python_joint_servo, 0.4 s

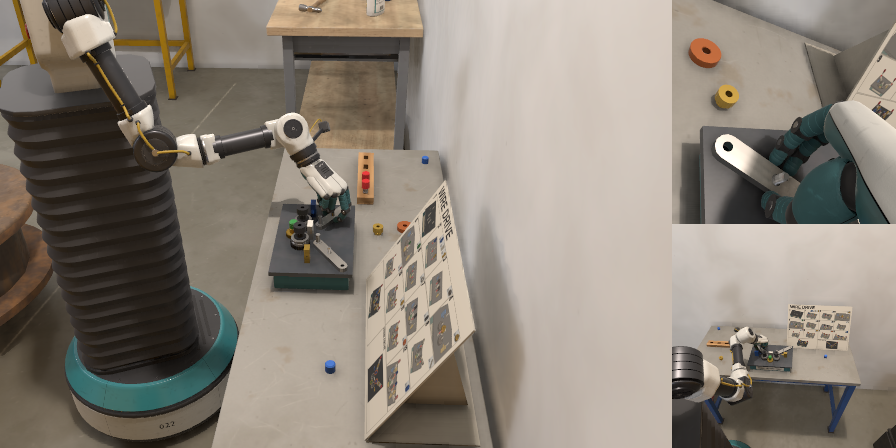R joints 14 17 81 -13 -74 56, 487 -433 871, 0 1 -100, 57 -82 -1, 21, tips 15 29 124, 24 66 125, 6 65 125, -10 43 56, -22 42 51. Torso joints 443. Base. Camera 89 -1609 1696, 27 78 -57, 94 -33 0
arm.servo_j([0.249, 0.295, 1.416, -0.233, -1.286, 0.971])
arm.gripper.move(0.021)
arm.move_thumb(0.015, 0.029, 0.124)
arm.move_index(0.024, 0.066, 0.125)
arm.move_middle(0.006, 0.065, 0.125)
arm.move_ring(-0.010, 0.043, 0.056)
arm.move_little(-0.022, 0.042, 0.051)
torso.move(0.443)
base.move(0.000, 0.000, 0.000)

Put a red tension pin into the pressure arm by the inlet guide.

arm.servo_j([0.323, 0.246, 1.469, -0.232, -1.353, 0.831])
arm.gripper.move(0.029)
arm.move_thumb(0.015, 0.024, 0.124)
arm.move_index(0.024, 0.068, 0.125)
arm.move_middle(0.006, 0.068, 0.125)
arm.move_ring(-0.010, 0.042, 0.060)
arm.move_little(-0.022, 0.041, 0.054)
